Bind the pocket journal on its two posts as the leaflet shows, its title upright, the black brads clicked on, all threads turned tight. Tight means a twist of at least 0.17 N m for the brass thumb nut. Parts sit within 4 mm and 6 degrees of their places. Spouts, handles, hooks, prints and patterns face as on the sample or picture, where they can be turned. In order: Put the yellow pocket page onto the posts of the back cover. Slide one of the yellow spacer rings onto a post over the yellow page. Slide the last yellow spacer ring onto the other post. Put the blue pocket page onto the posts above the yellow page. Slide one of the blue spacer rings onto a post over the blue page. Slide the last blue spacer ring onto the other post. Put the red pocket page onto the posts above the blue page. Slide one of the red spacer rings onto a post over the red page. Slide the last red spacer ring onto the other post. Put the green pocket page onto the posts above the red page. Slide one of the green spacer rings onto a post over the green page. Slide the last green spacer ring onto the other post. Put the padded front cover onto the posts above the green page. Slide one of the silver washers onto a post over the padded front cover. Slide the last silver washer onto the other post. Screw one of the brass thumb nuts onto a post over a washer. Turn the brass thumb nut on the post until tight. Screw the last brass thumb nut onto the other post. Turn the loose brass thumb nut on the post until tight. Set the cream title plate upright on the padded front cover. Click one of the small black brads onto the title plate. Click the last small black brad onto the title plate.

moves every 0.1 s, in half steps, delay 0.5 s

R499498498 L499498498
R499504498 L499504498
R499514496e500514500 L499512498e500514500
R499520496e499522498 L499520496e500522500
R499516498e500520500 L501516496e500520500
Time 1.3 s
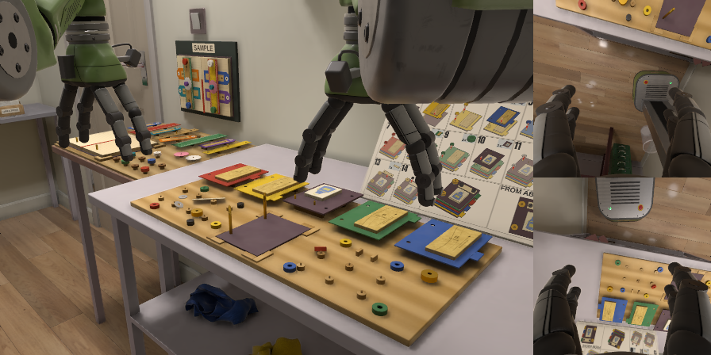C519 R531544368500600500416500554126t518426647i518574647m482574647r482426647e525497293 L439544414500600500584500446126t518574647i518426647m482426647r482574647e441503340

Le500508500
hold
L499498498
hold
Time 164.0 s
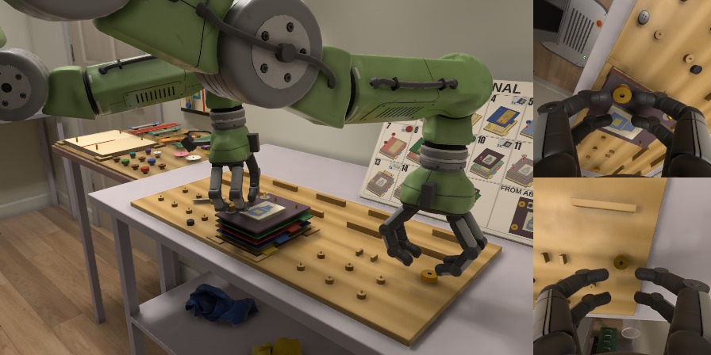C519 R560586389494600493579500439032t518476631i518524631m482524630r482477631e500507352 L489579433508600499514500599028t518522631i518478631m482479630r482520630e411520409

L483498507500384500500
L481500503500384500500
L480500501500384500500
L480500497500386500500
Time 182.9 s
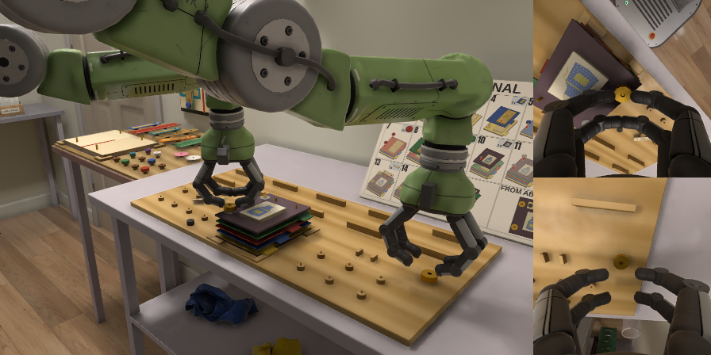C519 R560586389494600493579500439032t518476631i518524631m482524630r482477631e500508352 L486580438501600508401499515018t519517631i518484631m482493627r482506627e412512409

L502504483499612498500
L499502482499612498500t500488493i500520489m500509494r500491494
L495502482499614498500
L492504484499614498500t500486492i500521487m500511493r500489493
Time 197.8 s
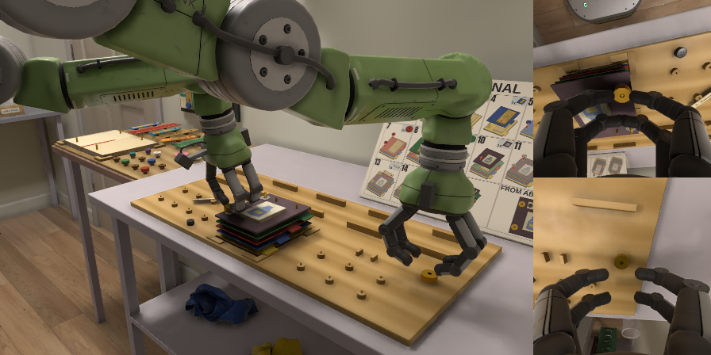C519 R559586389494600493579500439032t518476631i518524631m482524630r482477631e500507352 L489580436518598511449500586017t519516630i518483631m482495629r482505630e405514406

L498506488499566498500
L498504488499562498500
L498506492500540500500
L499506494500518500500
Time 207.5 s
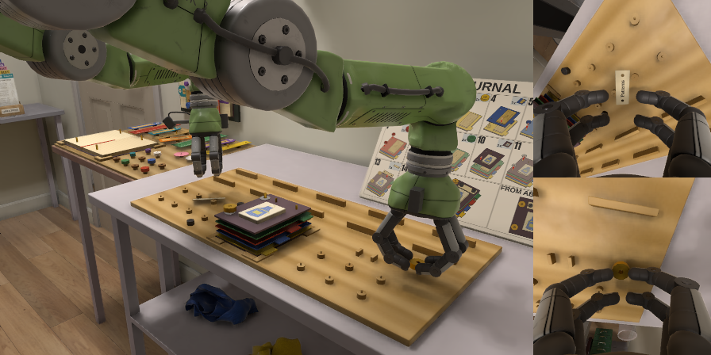C519 R555588394495600493584500446017t518482631i518516631m482512629r482489629e499507353 L470580479504598480496520598034t519525631i518475631m482476631r482524630e423509429

R413474579501458502500
R413476579501458502500
R411476579501458502500
R416480577501460502500
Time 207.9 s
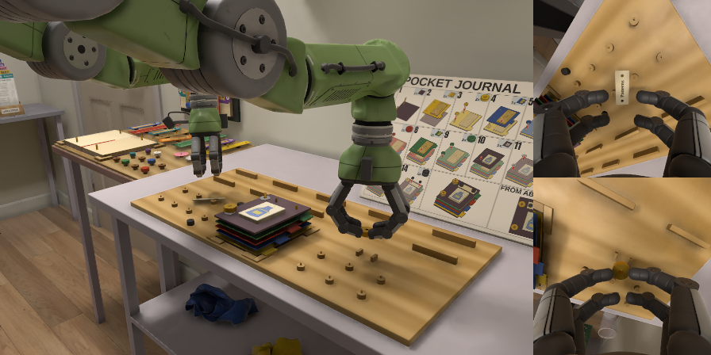C519 R539581409498600492596499471017t518482631i518516631m482512629r482489629e492505354 L470580479504598480496520598034t519525631i518475631m482476631r482524630e423509429

R422482571501462502500
R437490556501470502500
R455496540501478502500
R473502521501488502500
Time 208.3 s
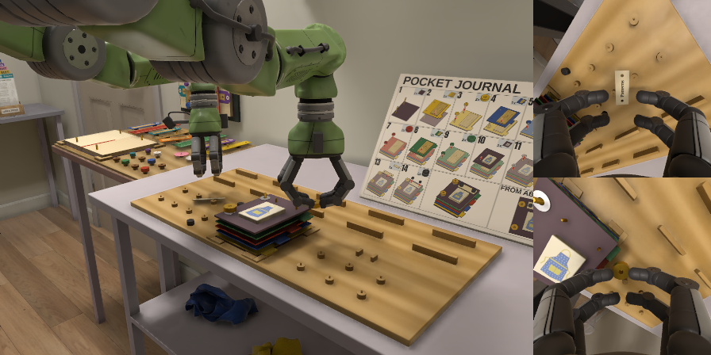C519 R520576426501600491600499502017t518482631i518516631m482512629r482489629e489503360 L470580479504598480497520598034t519525631i518475631m482476631r482524630e423509429

hold
R499500498
R501498497503500501500
R501498497
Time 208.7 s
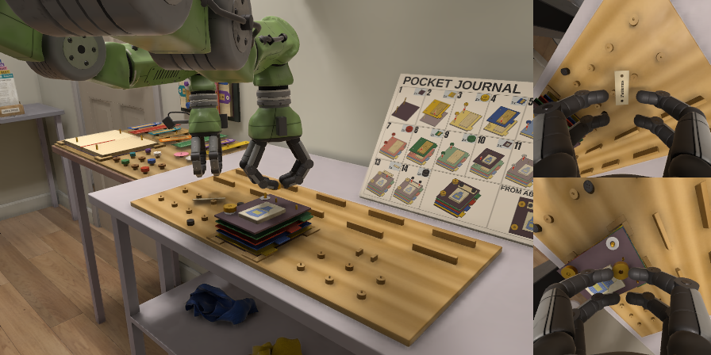C519 R505573440503600491596500526017t518482631i518516631m482512629r482489629e486501370 L469580479504598480497520598034t519525631i518475631m482476631r482524630e423509429

hold
R499500503e502488508 Le501488502
R498506508e501488515
R497508511e502496517
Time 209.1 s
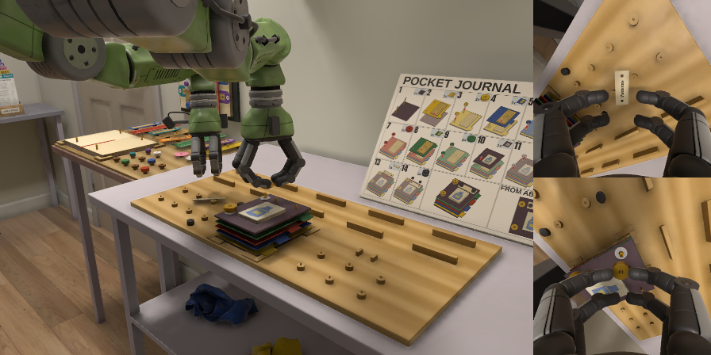C519 R503573442503600491595500530017t518482631i518516631m482512629r482489629e485501372 L470580479504598480497520598034t519525631i518475631m482476631r482524630e423509429

R496512509500498500500e501506515 Le500502500
R498506508
R499508503
R500508500
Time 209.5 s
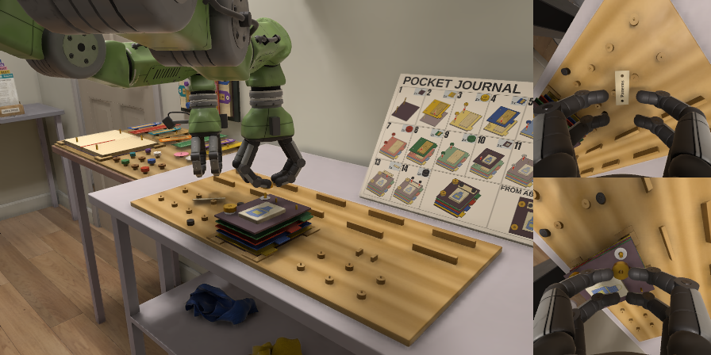C519 R503573443503600492595500530017t518482631i518516631m482512629r482489629e485500372 L470580479504598480496520598034t519525631i518475631m482476631r482524630e423508429

R499508498
R498508496
R498508496
R501508497
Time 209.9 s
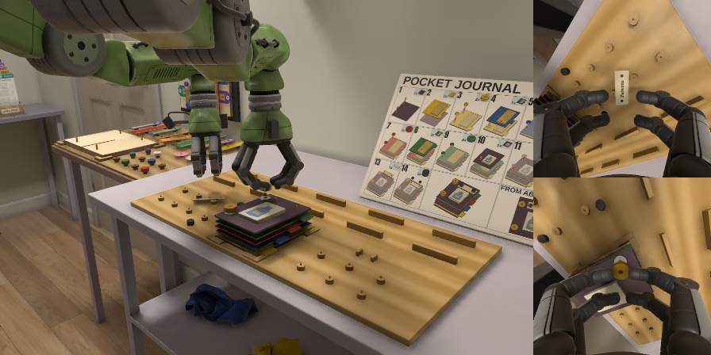C519 R503576445503600492595500531017t518482631i518516631m482512629r482489629e485500375 L470580479504598480497520598034t519525631i518475631m482476631r482524630e423508429

R501504497
R501502497
hold
hold
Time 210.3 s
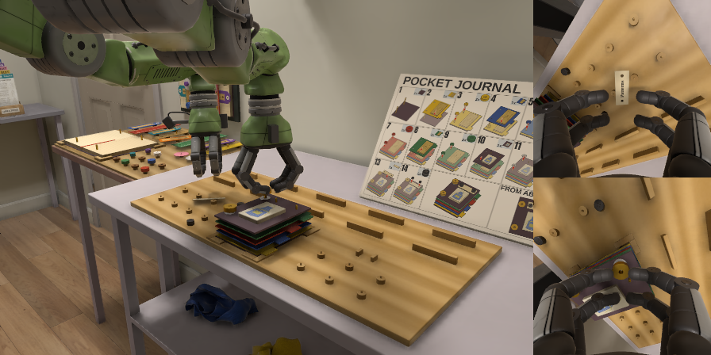C519 R502578445503600492595500531017t518482631i518516631m482512629r482489629e485500376 L469580479504598480497520598034t519525631i518475631m482476631r482524630e423508429

R498502496500516500500t500507497i500491496m500494498r500505498
R495502496500536500500t500511494i500484491m500488493r500511493
R489502497500568500500t500515491i500479486m500484489r500516489
R486502499499596498500m500488492r500512492
R485502501500610500500t500517491i500477487m500487493r500513493
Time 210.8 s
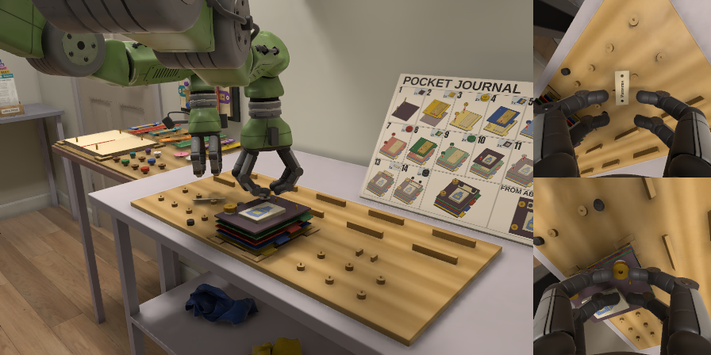C519 R502579445502600492595500531017t518482631i518515631m482512629r482489629e485501376 L469580479504598480497520598034t519525631i518475631m482476631r482524630e423508429

R484502504500612500500i500477486
R486502508498612501500r500513492
R488502511498612501500
R490504512500612500500t501514492i500478488m500490493r500510493
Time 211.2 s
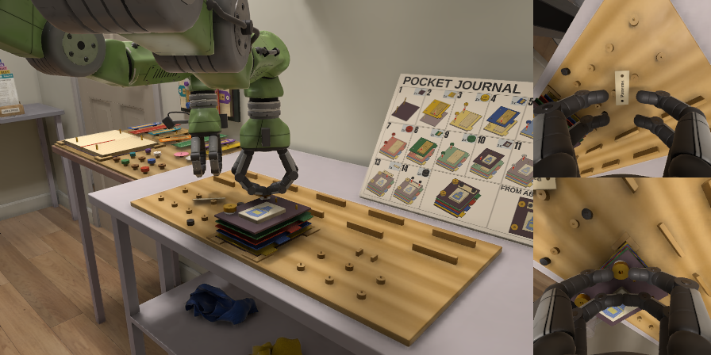C519 R501579445500600492600500496017t518482631i518516631m482507626r482494627e485502375 L469580479504598480497520598034t519525631i518475631m482476631r482524630e423508429

R494504514500612500500t501512493i500480489m500491495r500509495
R499504514501614502500t501511493i500481490m500492495r500507495e502508499
R501504515501614502500t500511494i500482491m500494496r500506496e502508499 Le501496502
R506504515500612500500t500510494i500483491
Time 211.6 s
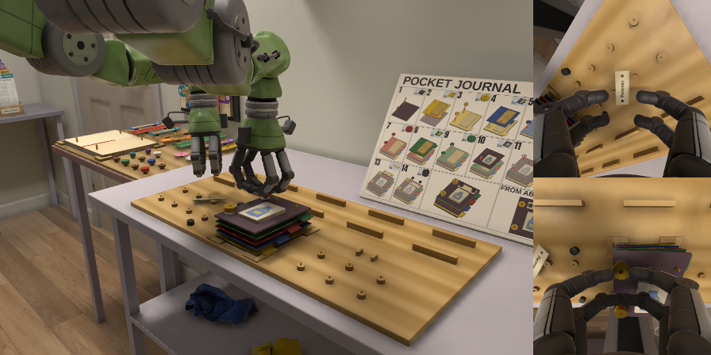C519 R497578446494600494566500425017t518483631i518516632m482506628r482494628e485505375 L469580479504598480497520598034t519525631i518475631m482476631r482524630e423508429

R509504513500612500500i500484492m500495497r500505497 L501500497
R511504512500612500500
R515504510501612502500
R517504507501612502500
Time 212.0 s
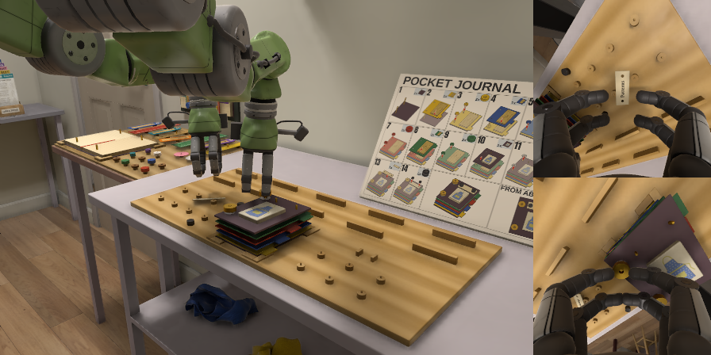C519 R496578450492600501491500400017t519483631i518516632m482506628r482494628e485508374 L469580479504598480497520598034t519525631i518475631m482476631r482524630e423507429

R518504504500612500500
R518504499500612500500
R519504497500612500500
R519506492500612500500
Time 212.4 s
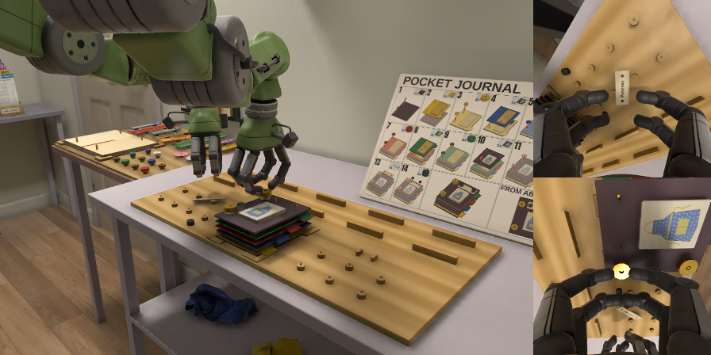C519 R498579453495600506422500438017t519483631i518516632m482506628r482494628e485511374 L469580479504598480496520598034t519525631i518475631m482476631r482524630e423507429

R517506489502612499500
R515506485501612497500
R512506484499612498500
R508506482500612500500
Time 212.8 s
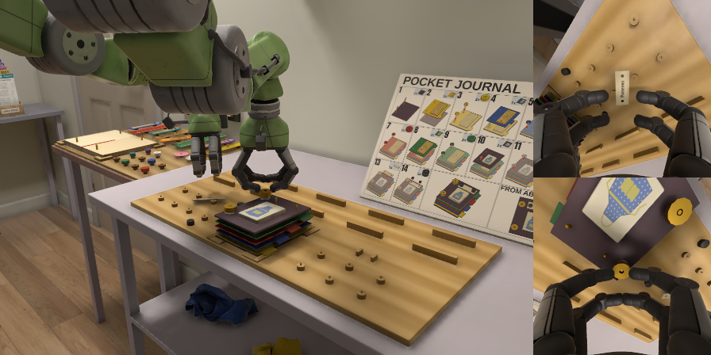C519 R501579454501600508401499514017t519483631i518516632m482506628r482494628e485513373 L469580479504598480497520598034t519525631i518475631m482476631r482524630e423507429

R506506481500612500500e499498503
R503506480500614500500e499494503 Le500506500
R499506480499614498500i500483491m500494496r500506496
R494506480499612498500
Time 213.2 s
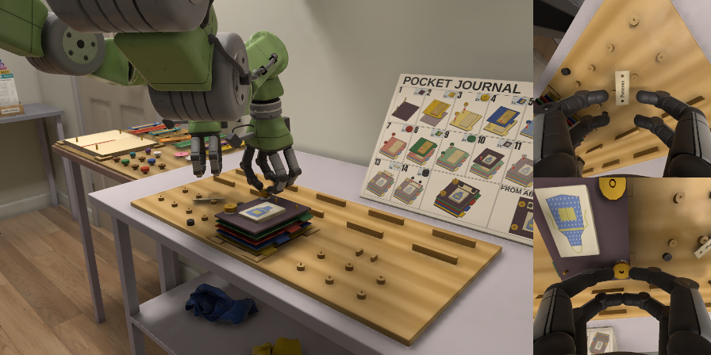C519 R504579452507600505442500581017t519483631i518516632m482506628r482494628e485515373 L469580479504598480497520598034t519525631i518475631m482476631r482524630e423507429

R492506481500604500500t500511494i500483491m500493496r500507496
R493506488500568500500
Rt500512494i500482490r500507495
hold
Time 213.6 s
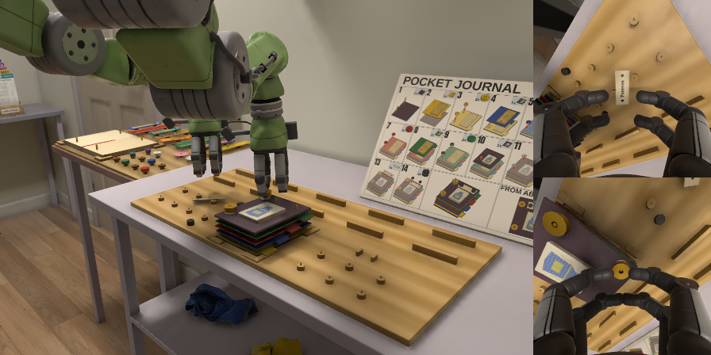C519 R505579449508600499519499598017t519483631i518516631m482506628r482494628e485515374 L470580479504598480497520598034t519525631i518475631m482476631r482524630e423507429

hold
R501506497497494499500t500506497i500490496m500496498r500504498
R502506499497482499500t500499500i500499500m500499500r500501500
R503506501500462500500i500501500m500501500r500499500
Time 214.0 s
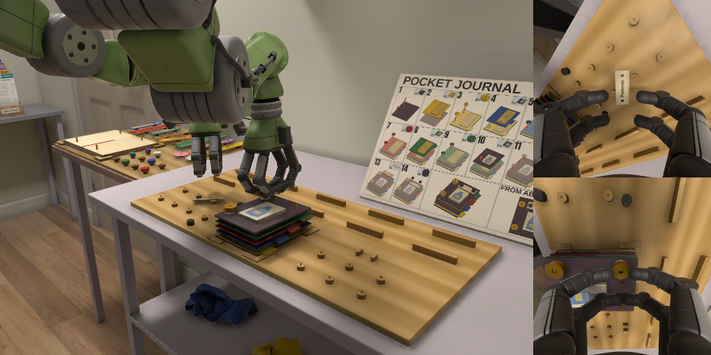C519 R504579446506600495571499570017t519483631i518516631m482506628r482494628e485516374 L470580479504598480497520598034t519525631i518475631m482476631r482524630e423508429

R505506504500440500500t500498500i500502500m500502500r500498500
R504504507500416500500t500497501i500503501m500502500r500498500
R504502512499396498500i500504501m500503500r500497500
R500500513500386500500t500494500i500507500m500511501r500489501
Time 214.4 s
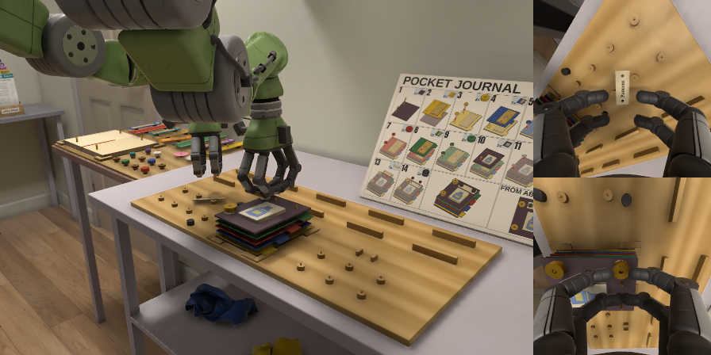C519 R504579446506600494569500572017t519483631i518516631m482506628r482494628e485516374 L470580479504598480497520598034t519525631i518475631m482476631r482524630e423508429

R499498514500384500500t500497499i500506499m500511502r500488502
R496498514500384500500t500500499i500502499m500509502
R491498514500384500500i500499499
R488498511500384500500t500502500i500498500r500498501
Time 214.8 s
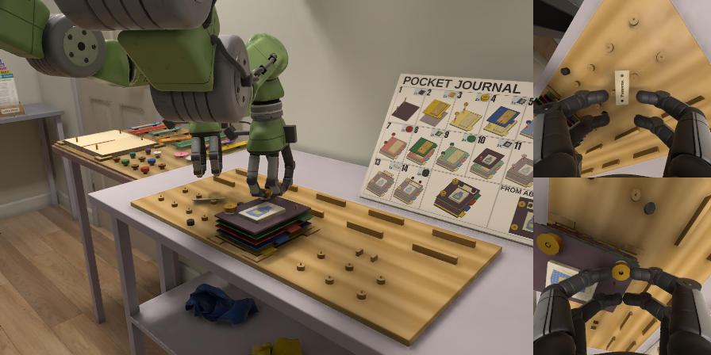C519 R505580448508600498526500596022t519480631i518518632m482509628r482492628e485516374 L470580479504598480497520598034t519525631i518475631m482476631r482524630e423508429

R486498508500384500500i500498500
R484498504503384501500
R483498502501384502500r500499500
R482500496500384500500
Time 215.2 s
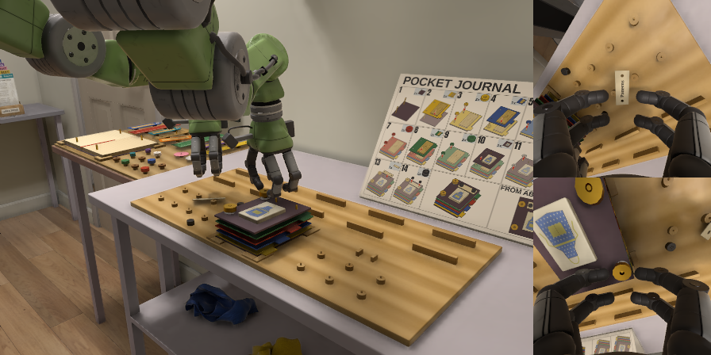C519 R505580452507600504445500584030t519477631i518523631m482519630r482481630e485515373 L470580479504598480497520598034t519525631i518475631m482476631r482524630e423508429

R484498495502386499500
R485500490500384500500
R487498489500384500500
R489498483500384500500
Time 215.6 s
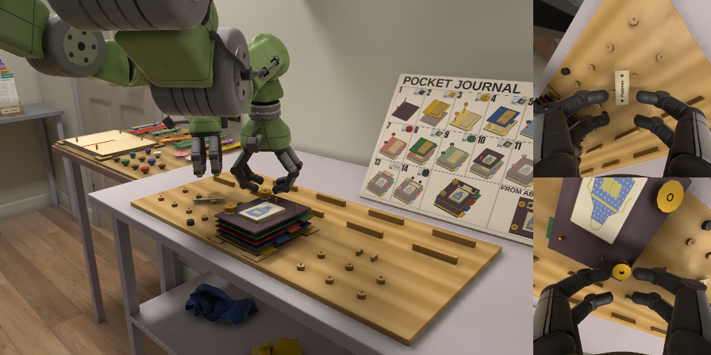C519 R501579454501600509401500514027t519479631i518521631m482520630r482480631e485514373 L470580479504598480497520598034t519525631i518475631m482476631r482524630e423508429

R491498482500386500500e503482505
R494498480500384500500
R499500480500384500500
R502502478500384500500
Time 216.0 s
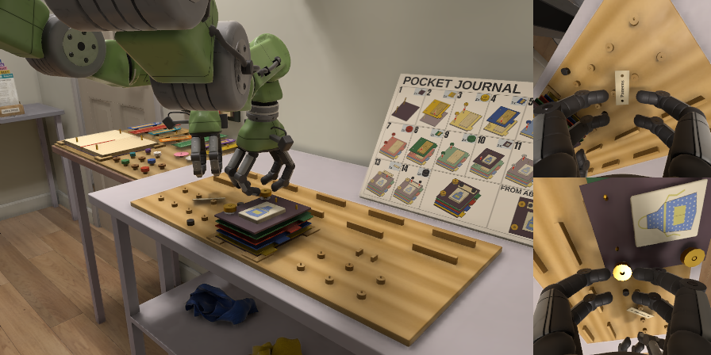C519 R498580453494600506424500435027t519479631i518521631m482520630r482479631e485512374 L470580479504598480497520598034t519525631i518475631m482476631r482524630e423508429

R507498483500384500500
R509498484500384500500
R510498485500384500500
R514498488500384500500
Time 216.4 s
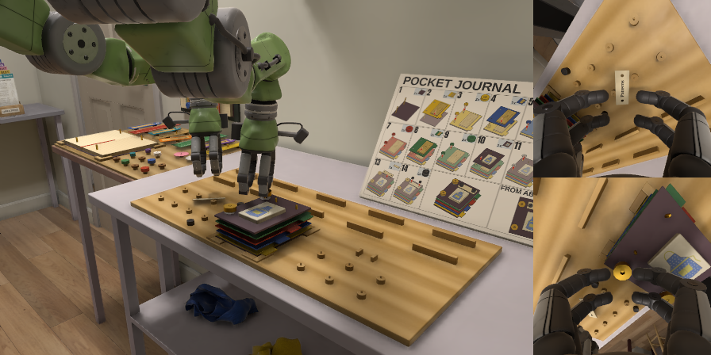C519 R496579450492600500498500400027t519479631i518521631m482520630r482479631e485509374 L470580479504598480496521598034t519525631i518475631m482476631r482524630e423507429

R516498492500384500500
R517500493500386500500
R517500498500392500500
R511500499500432500500
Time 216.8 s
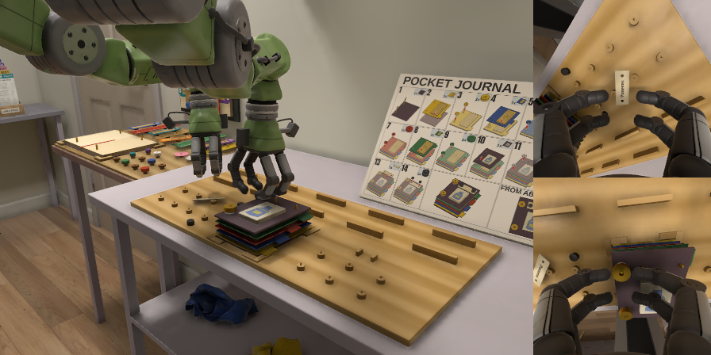C519 R498579446495600494574500433027t519479631i518521631m482520630r482479631e485506375 L470580479504598480497520598034t519525631i518475631m482476631r482524630e423507429

R504498498500474500500
hold
R499498498500500500500
Rt500503500i500497500m500498500r500503500
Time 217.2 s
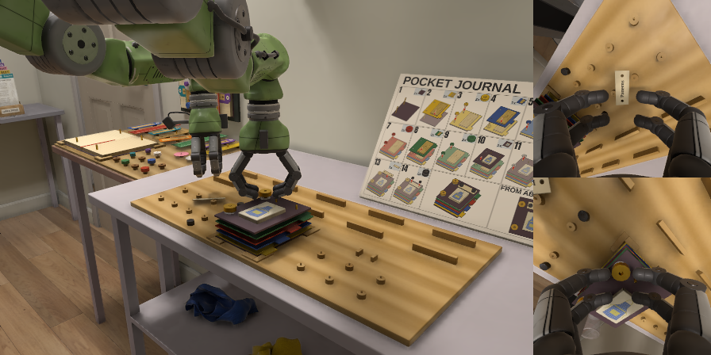C519 R501580445501600492600500510027t519479631i518521631m482520630r482479631e485504375 L470580479504598480497520598034t519525631i518475631m482476631r482524630e423507429

R496500497500508500500t500505500i500495500m500496500r500505500
R495500496500516500500t500505500i500495500m500496500r500505500
R495498496500520500500t500499500i500495500m500496500r500505500
R495498496500520500500i500500499m500496501r500505500
R496500497500518500500i500500499m500496500r500505500
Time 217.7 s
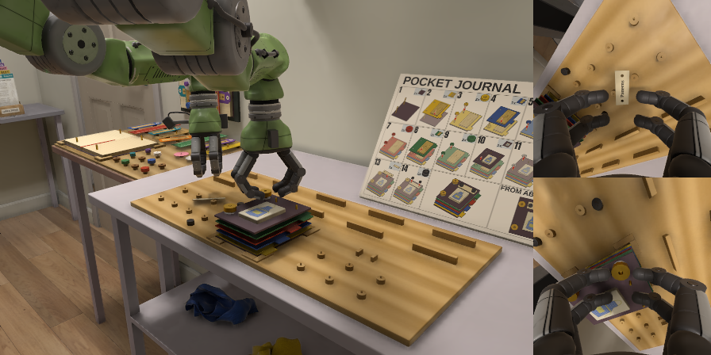C519 R502580445503600492595500530027t519479631i518521631m482520630r482479631e485503376 L470580479504598480497520598034t519525631i518475631m482476631r482524630e423507429

R496500497500522500500t500503498i500495497m500497498r500503498
R492498498500542500500t500504498i500492497m500497497r500503497
R489498497501566502500t500505499m500497498r500503498e503498501 Le501502502
R486500499501588502500i500493498
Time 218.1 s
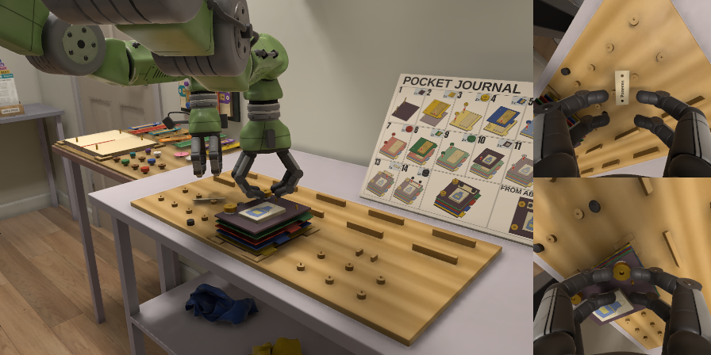C519 R502580445502600491598500521020t519482631i518518631m482516630r482484631e485503376 L470580479504598480497520598034t519525631i518475631m482476631r482524630e423507429

R485502501500604500500
R485502506500610500500
R487502509500612500500
R490502510500612500500
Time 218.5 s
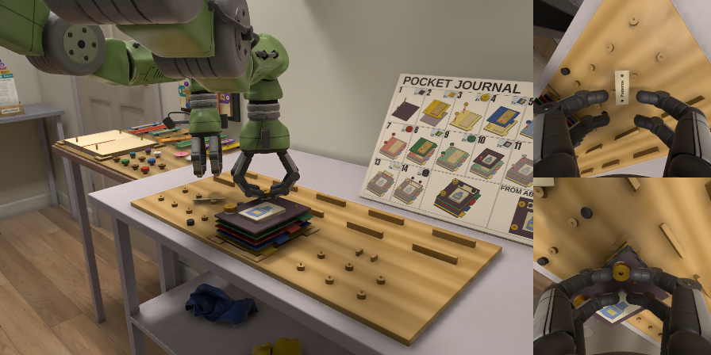C519 R501579445500600491600500501019t519482630i518517630m482512629r482489629e485504376 L470580479504598480497520598034t519525631i518475631m482476631r482524630e423507429

R493502513500612500500
R496502514500612500500
R499502514500612500500
R503502514500612500500
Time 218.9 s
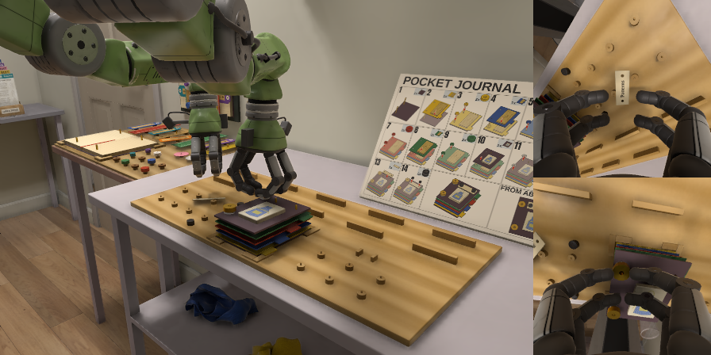C519 R498579446494600494576500435018t519483630i518517631m482510628r482491628e485505375 L470580479504598480497520598034t519525631i518475631m482476631r482524630e423507429

R506502515500612500500
R509502513500612500500
R512502510500612500500
R515502508500612500500
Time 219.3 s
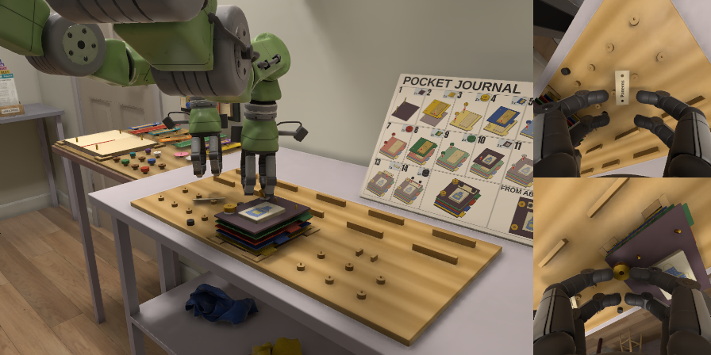C519 R496579449492600500505500400018t519483630i518517631m482510628r482491628e485509374 L470580479504598480497520598034t519525631i518475631m482476631r482524630e423507429

R516502505502614499500
R518502499502614499500
R519502497502612499500
R517502493500612500500
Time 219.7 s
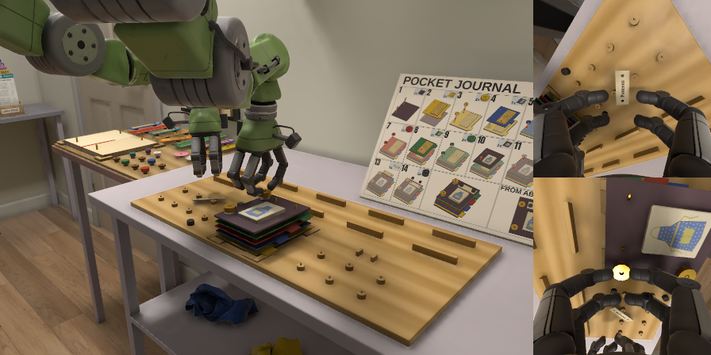C519 R497579453494600506430500428018t519483630i518517631m482510628r482491628e485511374 L470580479504598480497520598034t519525631i518475631m482476631r482524630e423507429

R516502492500612500500
R514504488500612500500
R512502484502612499500
R508502482501612497500
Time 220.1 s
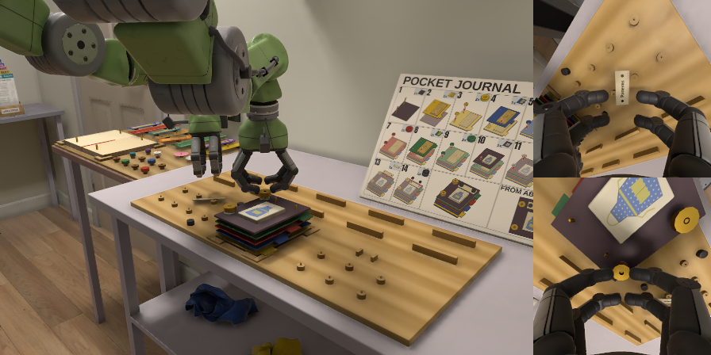C519 R501579454500600508400500503018t519483630i518517631m482510628r482491628e485514373 L470580479504598480497520598034t519525631i518475631m482476631r482524630e423507429

R506502481499612498500
R503504480500612500500
R500504479500612500500
R496502480499612498500
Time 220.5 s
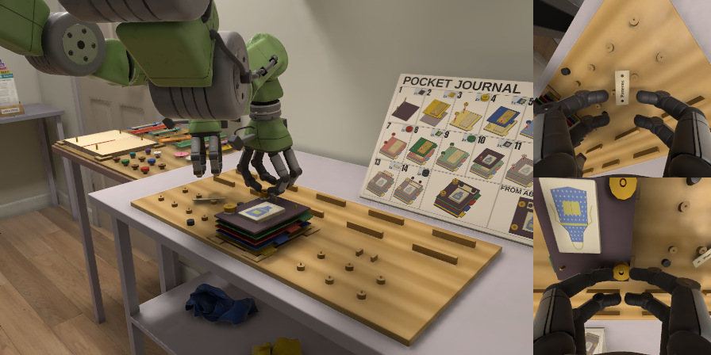C519 R504579453506600505434500575018t519482630i518517631m482510628r482491628e485515373 L470580479504598480497520598034t519525631i518475631m482476631r482524630e423507429

R493502483499604498500
R495504487499566498500
R498504492500526500500
hold
